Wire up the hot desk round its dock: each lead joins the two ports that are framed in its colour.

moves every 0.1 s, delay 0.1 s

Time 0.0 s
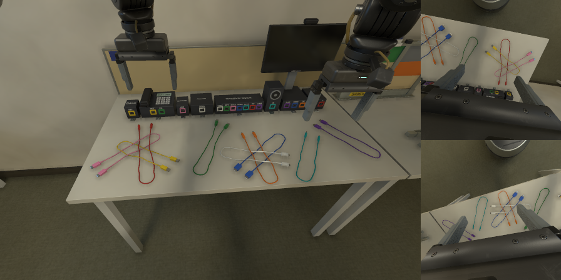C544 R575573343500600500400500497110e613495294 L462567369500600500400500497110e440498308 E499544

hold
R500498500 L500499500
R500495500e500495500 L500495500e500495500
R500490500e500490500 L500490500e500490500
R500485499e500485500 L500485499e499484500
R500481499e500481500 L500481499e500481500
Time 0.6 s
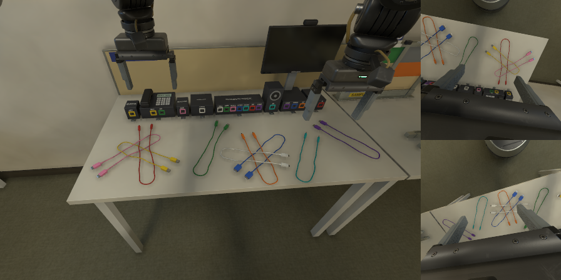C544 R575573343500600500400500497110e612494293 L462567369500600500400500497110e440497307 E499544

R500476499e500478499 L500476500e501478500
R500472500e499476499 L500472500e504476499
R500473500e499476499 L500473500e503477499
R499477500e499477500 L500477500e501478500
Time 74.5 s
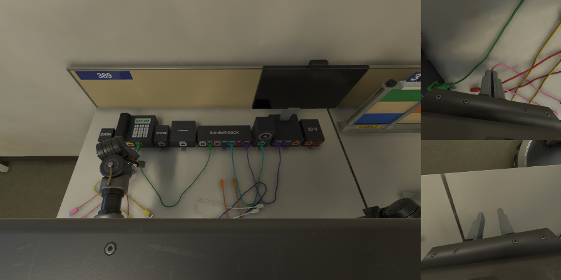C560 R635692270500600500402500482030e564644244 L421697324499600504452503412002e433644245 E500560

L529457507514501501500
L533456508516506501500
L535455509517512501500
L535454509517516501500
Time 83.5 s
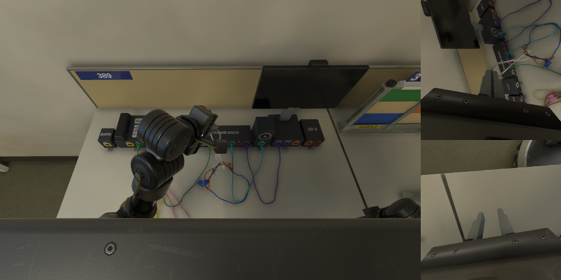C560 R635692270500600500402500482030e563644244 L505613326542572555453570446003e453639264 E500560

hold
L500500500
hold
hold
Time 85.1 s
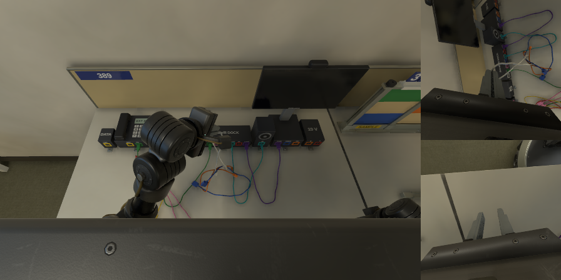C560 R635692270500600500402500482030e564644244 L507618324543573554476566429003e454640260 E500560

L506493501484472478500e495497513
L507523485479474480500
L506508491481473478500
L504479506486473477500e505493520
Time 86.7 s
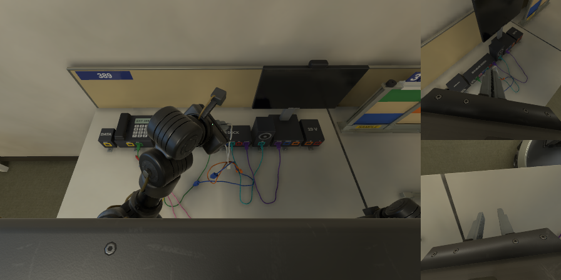C560 R635692270500600500402500482030e564644244 L512612324545570555559522422003e455638266 E500560

hold
hold
hold
hold
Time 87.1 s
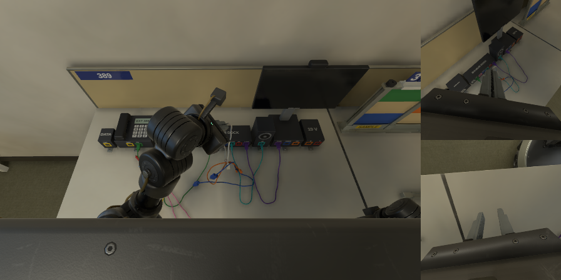C560 R635692270500600500402500482030e563644244 L512612324545571554559522422003e454638266 E500560

hold
L500499500
hold
hold
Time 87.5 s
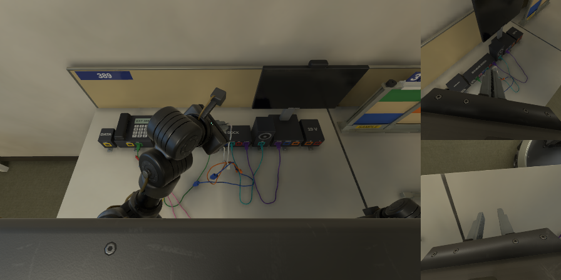C560 R635692270500600500402500482030e563644244 L512612324545571554559522422003e454638266 E500560

hold
hold
hold
hold
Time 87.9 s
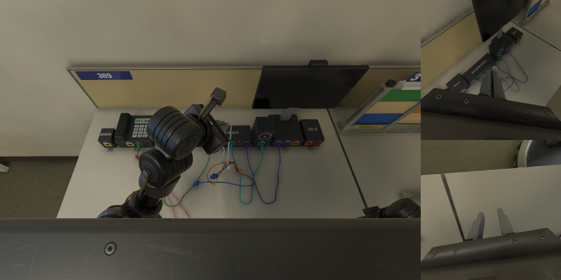C560 R635692270500600500402500482030e563644244 L512612324545571554559522422003e455638266 E500560

hold
hold
hold
hold
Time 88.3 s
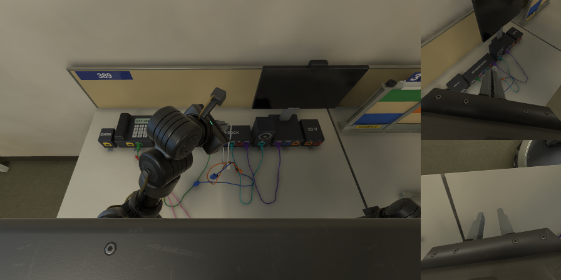C560 R635692270500600500402500482030e563644244 L512612324545571554559522422003e455638266 E500560

hold
hold
hold
hold
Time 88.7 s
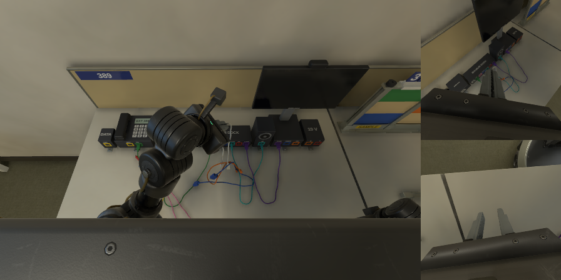C560 R635692270500600500402500482030e563644244 L512612324545571554559522422003e455638266 E500560

hold
hold
hold
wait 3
Re501501490
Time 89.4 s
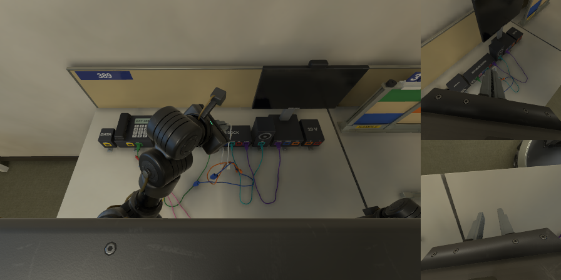C560 R635692270500600500402500482030e563644244 L512612324545571554559522422003e455638266 E500560

Re502501483
Re504501481
Re505500483
Re507500484
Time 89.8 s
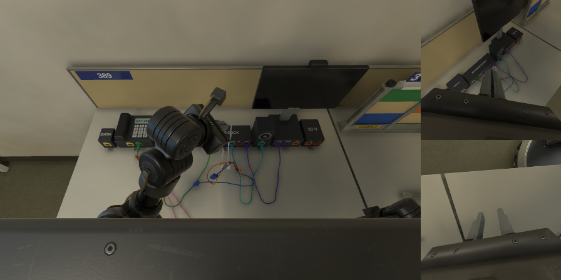C560 R635692270500600500402500482030e565644237 L512612324545571554559522422003e455638266 E500560

Re508500485 L500500500
R500500500e510500486
Re511499487
R499500505500500500508e512499489
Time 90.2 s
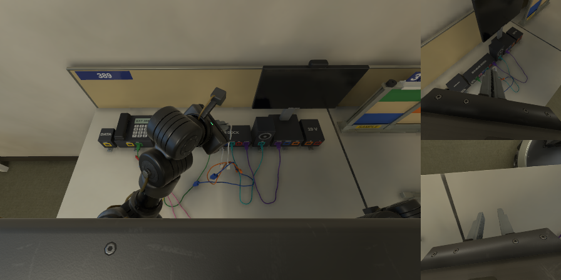C560 R635692270500600500402500482030e569644231 L512612324545571554559522422003e455638266 E500560

R495500517e511499497
R490499532
R485497546
R478496552501499500500
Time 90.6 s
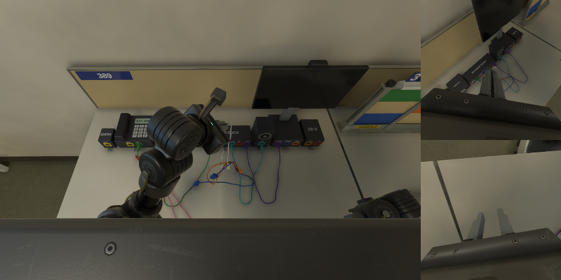C560 R632692282500600500402500482030e574644232 L512612324545570555559522422003e454638266 E500560

R469493551501498499500
R461489545503495498500
R454486536506489497500
R448484527508485497500
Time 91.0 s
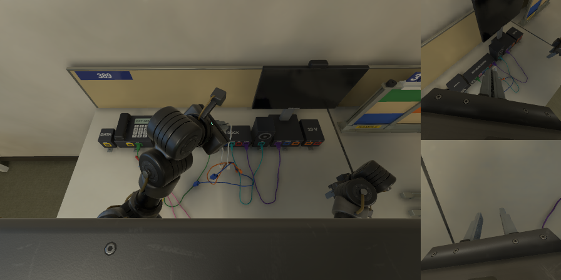C560 R616688300503600504403504474038e575644233 L512612324545571554559522422003e454638266 E500560

R443481519510482496500
R441480513512480496500e484498473
R439480509513478497500e481497470
R440480507514477498500e478496473
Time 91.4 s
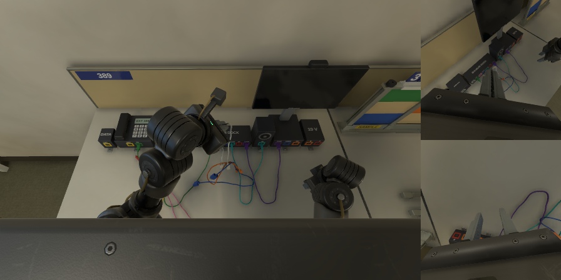C560 R592680307505598520414515450038e570643223 L512612324545571554559522422003e455638266 E500560

R440479507514476499500
R440479508514477500500e472494479
R439479508514478501500e465493483
R439479507514479503500e461493487
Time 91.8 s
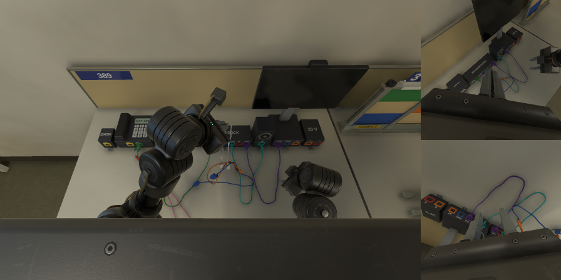C560 R567672309496592539435527429038e561641213 L512612324545571554559522422003e454638266 E500560

R439479507512481504500e470495493
R441480507510483504500e484497497
R442482509509485503500e497499499
R446488511507488503500e519504506
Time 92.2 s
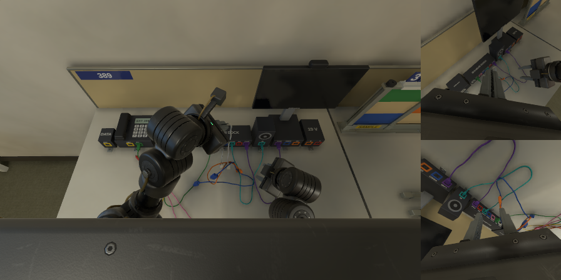C560 R543664313480584550452537420038e554639211 L512612324545570554559522422003e455638266 E500560

R453500515504493503500e553510524
R466512516502497502500e555510533
R480519515e514504519
R489516510e481501501
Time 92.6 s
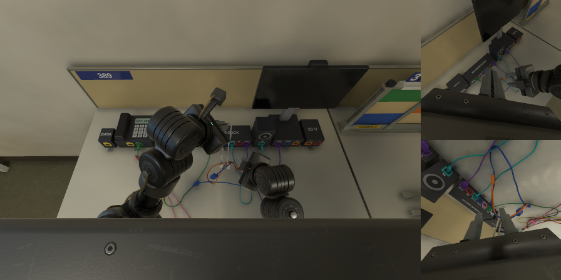C560 R528667319475582552457539419038e570643221 L512612324545571554559522422003e454638266 E500560

R493508504e482499496
Re494499498
hold
hold
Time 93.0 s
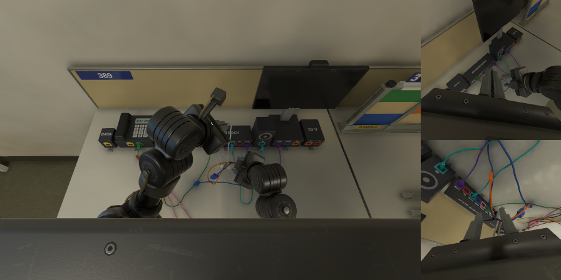C560 R527670320475582552457539419038e567643221 L512612324546570555559522422003e455638266 E500560

hold
hold
hold
hold
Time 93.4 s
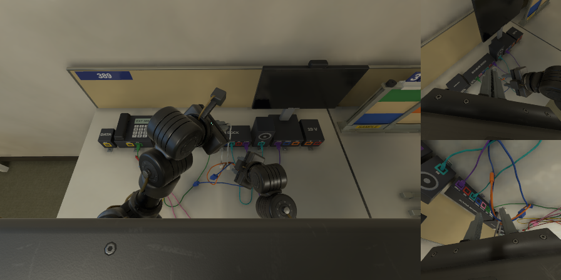C560 R527670320475582552457539419038e566643220 L512612324545571554559522422003e455638266 E500560

hold
R499507504500500500494
R496513507
R495516509
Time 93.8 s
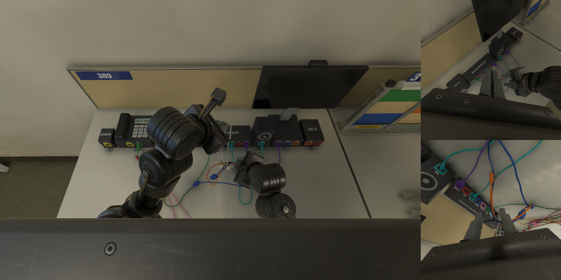C560 R526672321475582552457539418032e564643221 L512612324545571554559522422003e454638266 E500560

R495515509
R496514508
R497512507
R498507504
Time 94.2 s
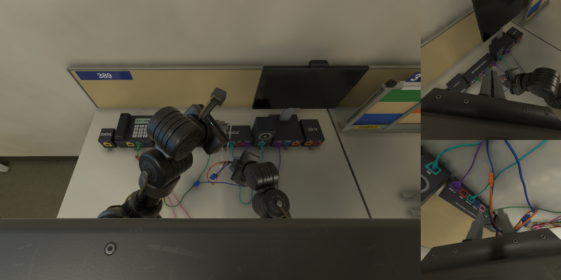C560 R525678325475582552457539419032e562643223 L512612324545571554559522422003e454638266 E500560

hold
R499500500
R500500500500499500468
R500500500
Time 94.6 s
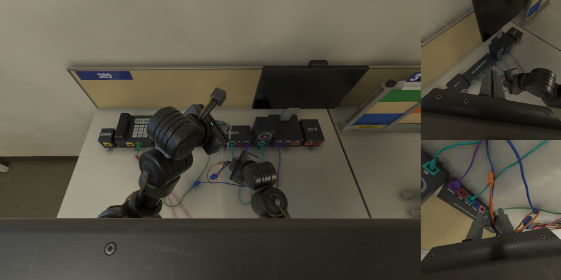C560 R524679325475582552457539418032e562643223 L512612324545571554559522422003e455638266 E500560

R500500500500500500500
hold
hold
hold
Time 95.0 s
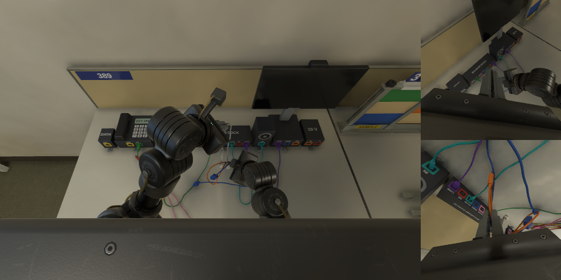C560 R524679325475582552457539418004e562643223 L512612324545571554559522422003e454638266 E500560

hold
hold
hold
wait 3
R503502490498499499500 L491502504501500501500
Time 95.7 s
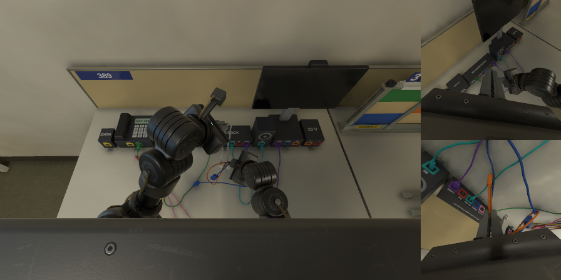C560 R524679325475582552457539418004e562643223 L512612324545571554559522422003e454638266 E500560

R506505480496497498500 L482504508502500503500
R508507474494495497500 L476505511503501506500
R508508473493494497500 L474506511504501507500
R507508474492494496500 L474506512505502508500
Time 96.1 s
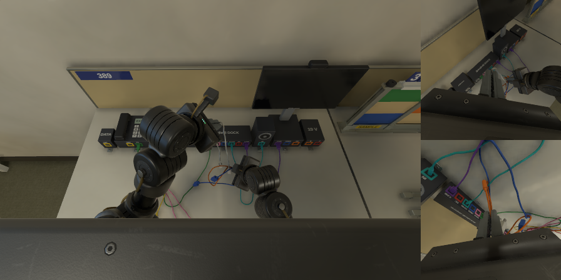C560 R527681318475585546462535414004e561642217 L505614327542571556556528422003e450639266 E500560

R508508474492494496500 L475506512505502508500
R508508473492494496500 L475505512504502508500
R508508474493495496500 L475505511504502508500
R507506477494496496500 L478505510503501507500
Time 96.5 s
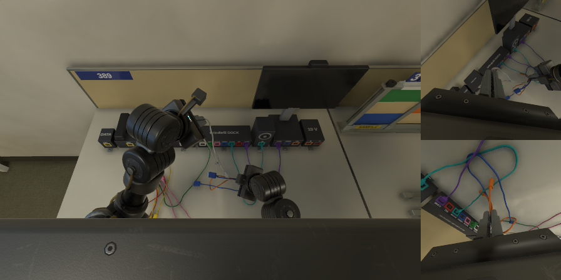C560 R530684306476591534471527408005e559640211 L494616332536572559550539423003e443639266 E500560

R506505481496497498500 L482505509502499505500
R503503489 L490502506
R501501496499500500500
hold
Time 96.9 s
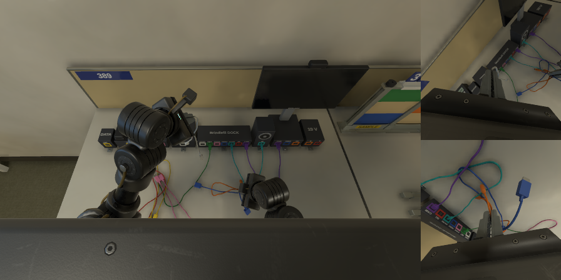C560 R532686300477593529475523406005e557639208 L488618335531573561548544424003e440639266 E500560

hold
hold
hold
hold
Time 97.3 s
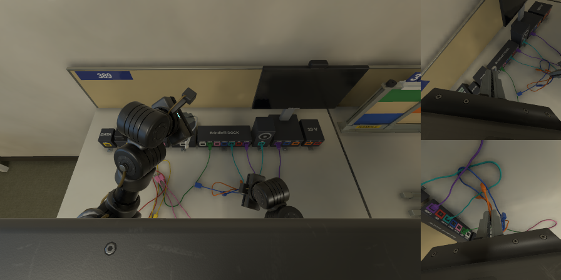C560 R532686300478593529475523406005e557639208 L488618335531573561548544424003e439639266 E500560

L500500500
L501500500
hold
hold
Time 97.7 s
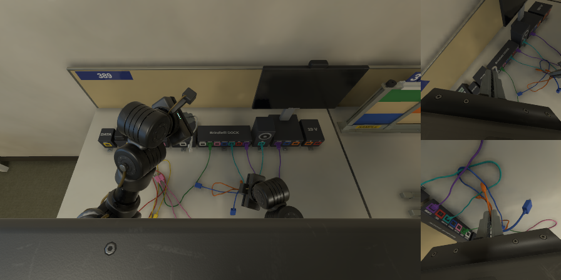C560 R532686300478593529475523406005e557639208 L488618335531573561548544424003e440639266 E500560

hold
hold
hold
L500500500
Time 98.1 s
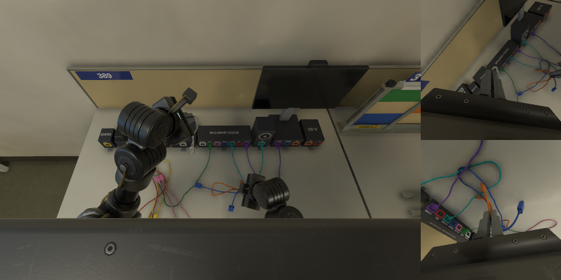C560 R532686300478593529475523406005e557639208 L488618335531573561548544424003e440639266 E500560

hold
hold
hold
hold
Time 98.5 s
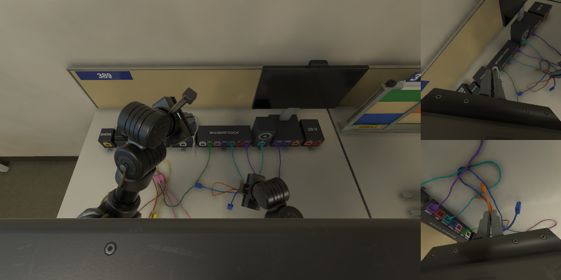C560 R532686300478593529475523406005e557639208 L488618335531573561548544424003e440639266 E500560

hold
hold
hold
hold
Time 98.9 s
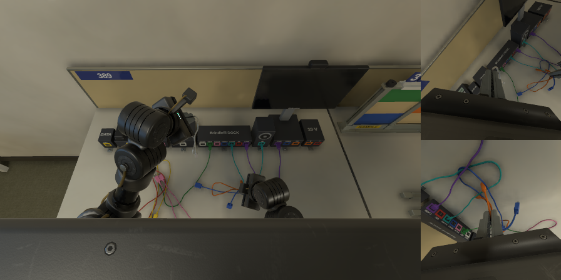C560 R532686300478593529475523406005e557639208 L488618335531573561548544424003e440639266 E500560

hold
hold
hold
hold
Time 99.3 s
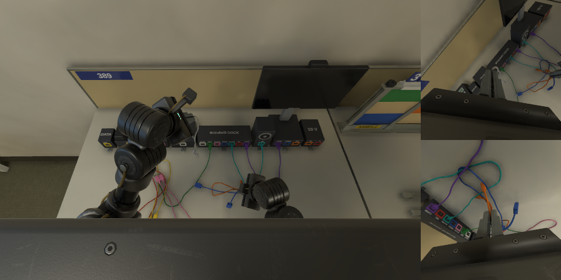C560 R532686300478593529475523406005e557639208 L488618335531573561548544424003e440639266 E500560

hold
hold
hold
hold
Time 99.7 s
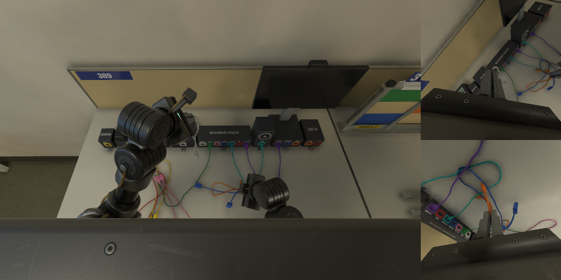C560 R532686300478593529475523406005e557639208 L488618335531573561548544424003e440639266 E500560

hold
hold
hold
hold
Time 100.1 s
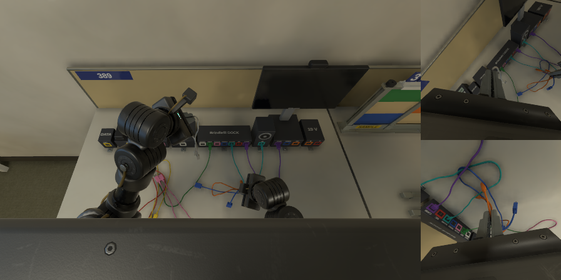C560 R532686300478593529475523406005e557639208 L488618335531573561548544424003e440639266 E500560

hold
hold
R493497493498504499500 L490506504499500502500
R487495485497509498500 L481512508499499504500
R486497476494514498500 L475519509499498506500
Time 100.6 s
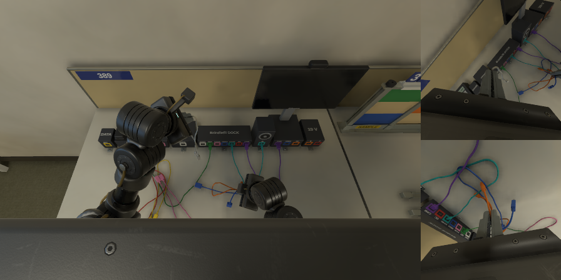C560 R530685298482594528470522407005e580641215 L485620337529574561547544424003e439640266 E500560

R486501471491518499500e557498554 L472525508498498507500
R485506468489523498500e524499539 L472533497496498506500
R490513468489525498500e504501518 L481540479494499504500
R495518470489525499500e493502497 L492543464493500502500
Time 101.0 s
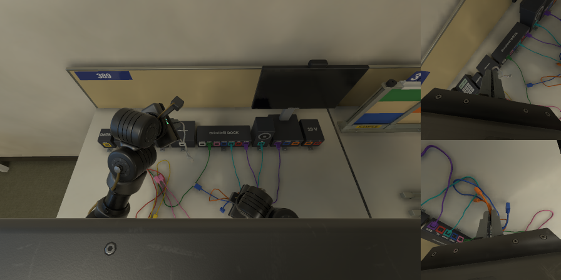C560 R526687285492598520444512418005e596640232 L475633335521579557546544422003e431642256 E500560

R499521471489524500500e489502485 L501544457492501501500
R502522476491521501500e490501482 L505544456491501500500
R502523482493517501500e491500481 L505544457491501500500
R502523488495511501500e494500485 L503544458490503502500
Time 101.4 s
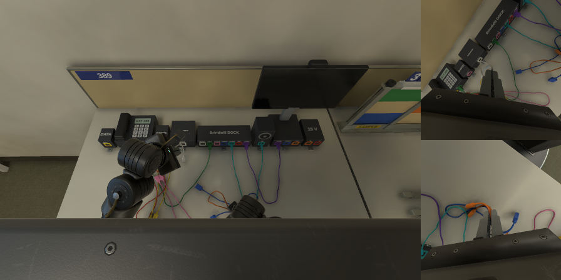C560 R525697276495600509422502438005e591640226 L475652318521586547544534417003e424643237 E500560

R501523492e497499491 L502545457489506504500
R501521494 L503544457489515509500
R503519496 L504544457490528514500
R502514497 L504542460492539517500
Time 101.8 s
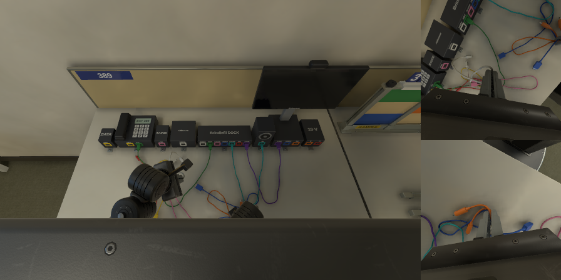C560 R526706273495600507419500441005e591640223 L477671300518594529520525405003e422642225 E500560

R501507498 L504539462494544516500
L502537464494546515500
L502537465493547514500
L503537468493544513500
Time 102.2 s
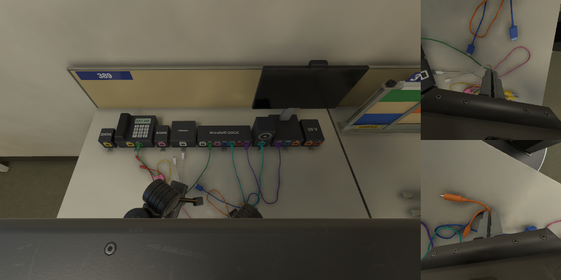C560 R527707272495600507419500441004e591640223 L478687284509599511454514412003e422641220 E500560

L503536473492538511500
L502532480493530508500
L502529485496522504500
L501525489499515501500
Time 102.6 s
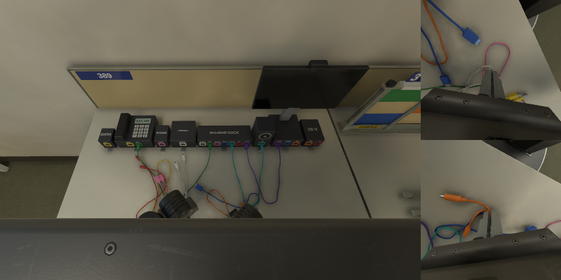C560 R526707272495600507419500441004e590640223 L479701275499600500419500441003e422642222 E500560

L500522491499509500500
L500515493
L501508496500501500500
hold
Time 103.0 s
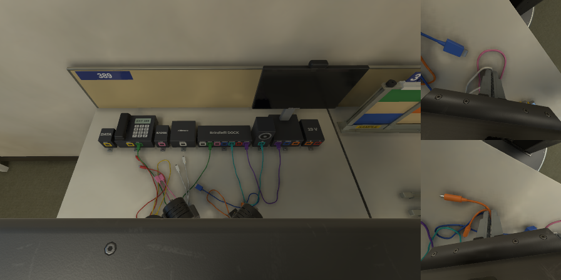C560 R526707272495600507419500441004e591640223 L479708272499600500414499448003e421641222 E500560

hold
hold
R501502500500500500511 L500500500500500500512
hold
hold
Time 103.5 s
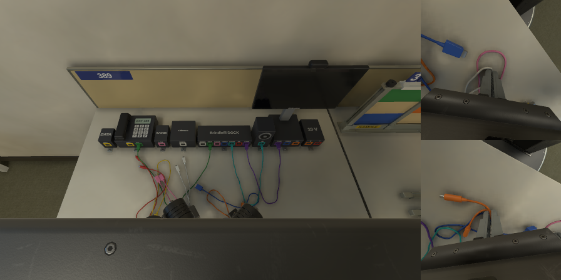C560 R526707272495600507419500441011e591640222 L479708272499600500414499449003e421641222 E500560

hold
hold
hold
R501495499
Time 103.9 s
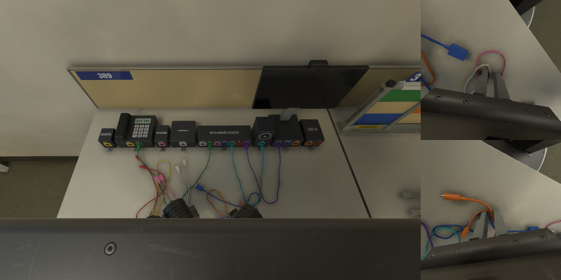C560 R526707272495600507419500441015e591640222 L479708272499600500414499449015e421641222 E500560

R502482499
R509470499500501500515
R523464498499503500500
R538469500499505499500
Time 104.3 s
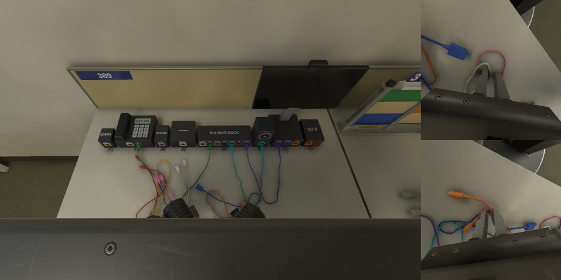C560 R529699272495600507419500442022e595639221 L479708272499600500414499449015e421641222 E500560

R550479506499506499500
R558489514499506499500
R561497518499507499500
R562500521499508498500
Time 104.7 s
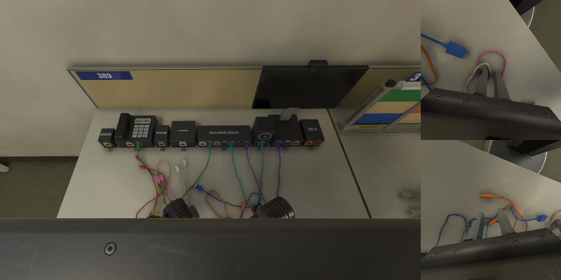C560 R550691276496600505414499449030e586636204 L479708272499600500414499449015e420641222 E500560

R562502521499508498500
R563502518499508498500 L500500501
R563503512499509498500
R563502506498509498500
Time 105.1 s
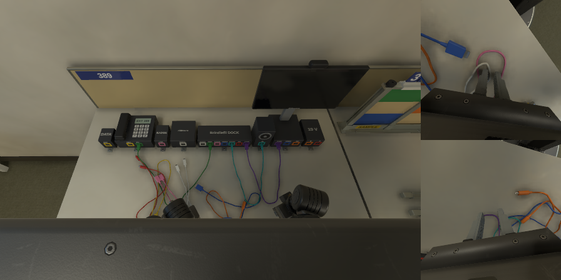C560 R575691283497600504409499459030e570639206 L479708272499600500414499449015e421641222 E500560

R563502499498508498500
R561501493499508498500
R559501488499508499500
R558502483498507499500
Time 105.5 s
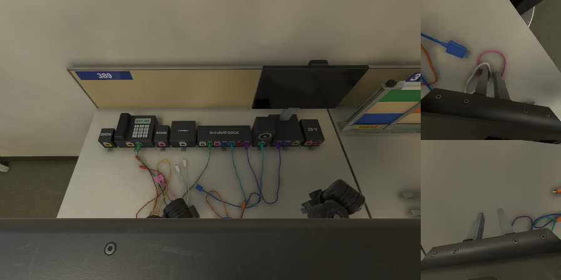C560 R600692283499600502404500471030e566642216 L479708272499600500414499449015e421641222 E500560

R557502479498506499500
R555501477499506499500
R552501477499505499500
R543501480499504499500
